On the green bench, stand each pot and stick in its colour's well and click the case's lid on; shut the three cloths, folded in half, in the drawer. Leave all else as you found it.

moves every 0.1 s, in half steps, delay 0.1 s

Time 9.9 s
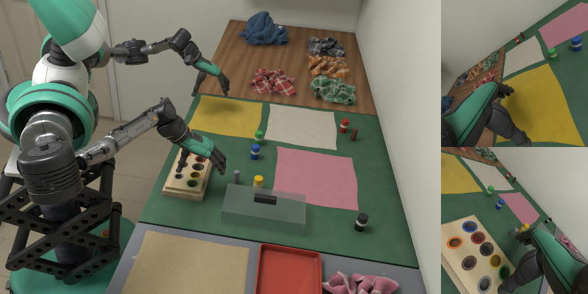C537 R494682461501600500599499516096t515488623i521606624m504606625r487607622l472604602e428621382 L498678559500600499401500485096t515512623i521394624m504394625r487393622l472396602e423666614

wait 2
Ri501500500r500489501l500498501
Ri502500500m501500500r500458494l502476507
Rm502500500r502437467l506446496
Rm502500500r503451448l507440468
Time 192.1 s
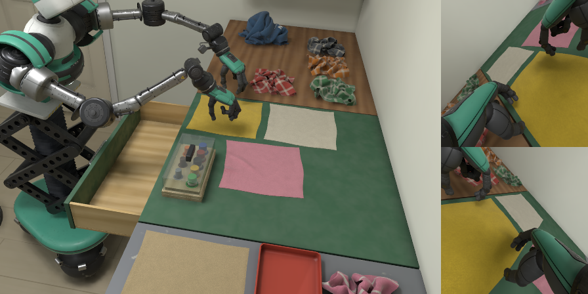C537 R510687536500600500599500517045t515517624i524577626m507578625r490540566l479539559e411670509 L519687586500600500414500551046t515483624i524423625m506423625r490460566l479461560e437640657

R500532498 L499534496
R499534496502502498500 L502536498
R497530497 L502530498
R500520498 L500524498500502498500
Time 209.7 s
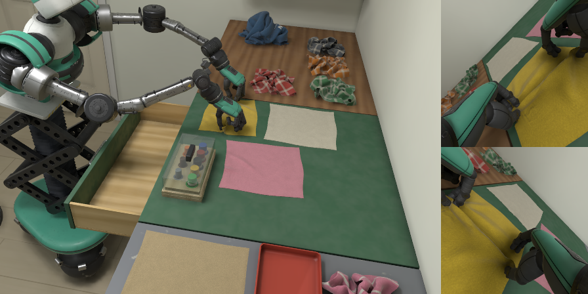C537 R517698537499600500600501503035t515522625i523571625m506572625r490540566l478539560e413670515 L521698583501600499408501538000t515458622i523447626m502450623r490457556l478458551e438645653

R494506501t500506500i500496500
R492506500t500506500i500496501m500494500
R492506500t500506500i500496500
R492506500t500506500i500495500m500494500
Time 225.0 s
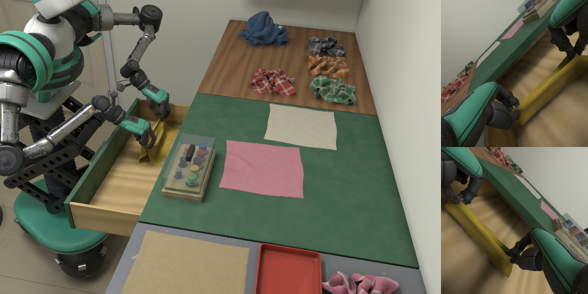C537 R440718531512599498599488503000t511546624i525548625m505562625r490543556l478542551e346697479 L449719578512599498408512538000t515458622i523447626m504450623r490457556l478458551e431652671

R488516501499500506500 L488514503500500508500
R488516503499500506500 L488514503501500506500
R488514503502500508500 L488516503501500506500
R490514500502500508500e499494494 L490516502501500506500
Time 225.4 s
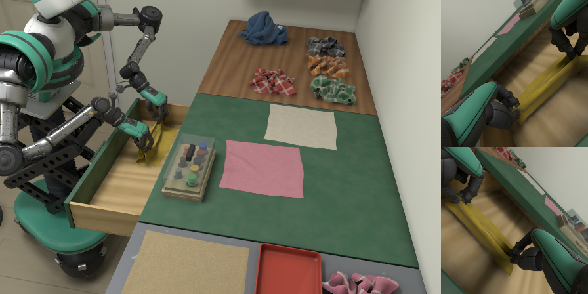C537 R438721532508600498600492503000t511546624i525548625m505562625r490543556l478542551e346697480 L446722578508600498408508538000t515458622i523447626m504450623r490457556l478458551e430653672

R490514500501500506500 L491516504502500508500
R492516500501500506500 L492514502501500506500
R492516502501500506500 L492514502501500506500
R494514501501500506500 L494514501501500506500
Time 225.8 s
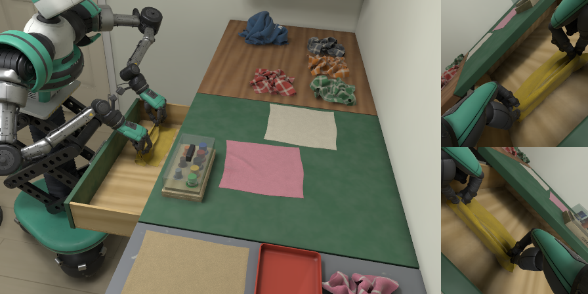C537 R436725532503600500600497503000t511546624i525548625m505562625r490543556l478542551e345697479 L444725579503600499408503538000t515458622i523447626m504450624r490457556l478458551e430655671

R494512501 L494512501
R496508501501500504500 L496508501500500502500
R496504499 L498504500500500502500
hold
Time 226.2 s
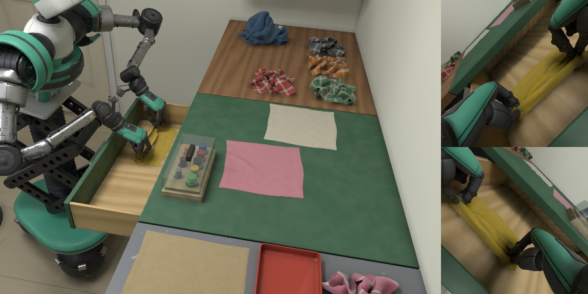C537 R435727532500600500600500503000t511546624i525548625m505562625r490543556l478542551e345697479 L443727579501600500408501538000t515458622i523447626m504450624r490457556l478458551e430656671

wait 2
L498500502
Rt507526489i494489495m500489496r500500501l500500501 Lt502481492i498513495m501508496r500500501
Rt505508496i498500499m501496498r500499502 Lt501495497i500502498m502498499r500502503l501501503
Rt505487500i500514501m501504500r500499505l501499504 Lt500511501i500488500m502486501r500502505l501502507
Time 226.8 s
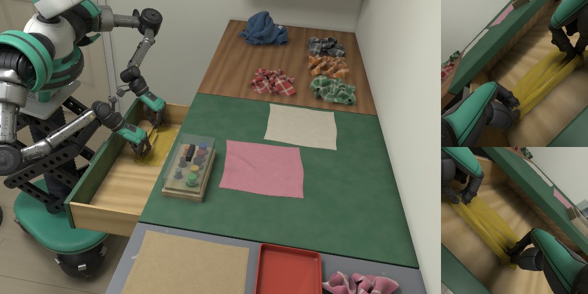C537 R434727532500600500600500503000t509546624i523550626m505562625r490543556l478542551e344697479 L443727579500600500408500538000t516458623i525447626m504449624r490457557l478458551e430656671

R500500500t506482500i501517500m501506500r500498505l501498505 Lt499517502i499486501m502483502r500502508l500502505
Rt505477501i500518500m500507501 Lt498518503i499486500m501485502
Rt501487501i500510500m500503501r500500502 Lt499509501i500494499m501494500r500500504l500500502
Rt500495500i500503500r500500502l500500502
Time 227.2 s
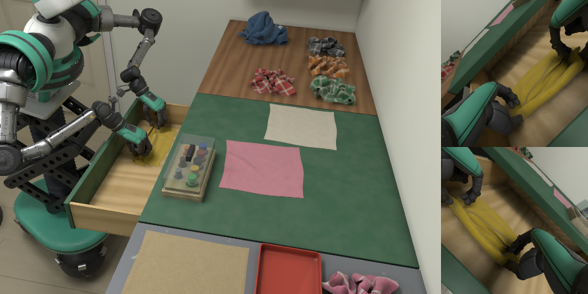C537 R435727532500600500600500503022t515530624i524566626m506568625r490541562l479540556e344697479 L443728579500600500408500538025t515472624i524433626m506433625r490460564l478461557e430656671

Rr500500502
Rr500500502l500500502 Ll500500501
R500498500500500502500r500500502 L500500498500500502500
R498498500501500504500 L498500498501500504500
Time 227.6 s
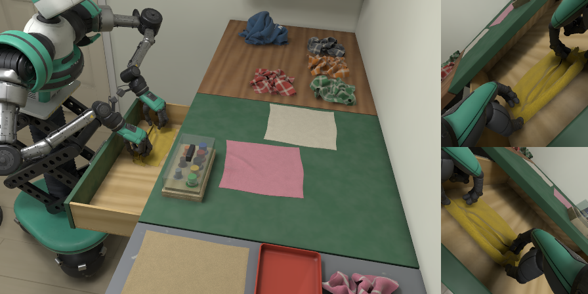C537 R435727532500600500600500503028t515525624i524569626m506568626r490541564l478540558e344697479 L443728579500600500408500538029t515475624i524431625m507432625r490460566l478460559e430656671

R496498501502498508500r500499501l500499501 L496498501502500508500
R494498501500500510500r500499501 L494498501502500510500e504488499
R494498501500500510500 L494498501501500512500
R494500501503500512500l501500500 L494498499501500512500
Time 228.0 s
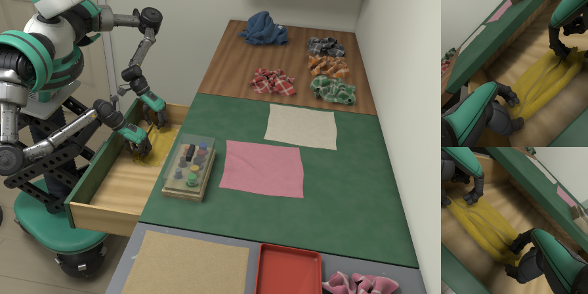C537 R433727533494600501600506503028t515525624i524569626m506568626r490540566l478539560e347698480 L442727579493600501408493538029t515475624i524431625m507432625r490460566l478460559e430654671

R494498501503500512500 L494498501503500512500
R492498502503500512500 L492498502503500512500
R492498500503500512500 L494498501503500512500
R494498499501500514500 L494498501503500512500
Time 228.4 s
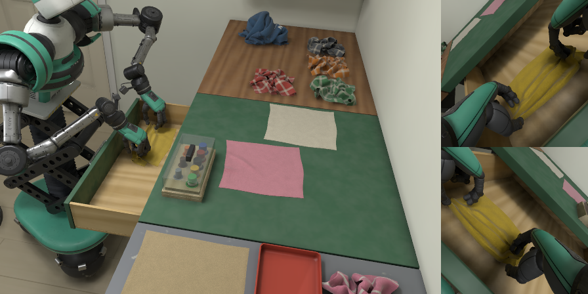C537 R432726533486599503599514503028t515525624i524569626m506568626r490540566l479539560e349698480 L440727579486599502409486538029t515475624i524431625m507432625r490460566l478460559e431654671

R492498502501500514500 L492498502503500514500
R492498502503500514500 L492498502501500514500
R492498502503500514500 L492498502501500514500
R492498502503500514500 L492498502503500514500
